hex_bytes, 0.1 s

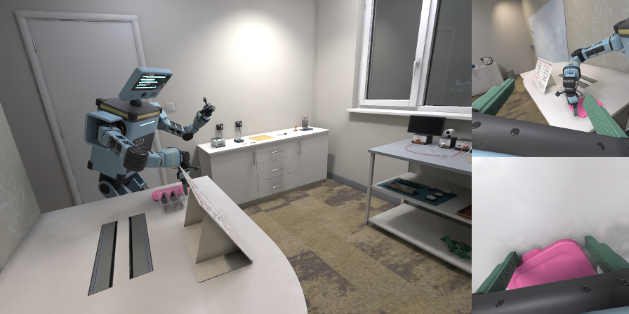R -345 568 1288, 0 100 0, 12 0 -99, 107. L -236 157 1689, -5 7 -100, -92 39 7, 110. Base. Camera 580, -2 29 96, 100 8 0

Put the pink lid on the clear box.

8008008008008008005DF800800800800800800000800800800
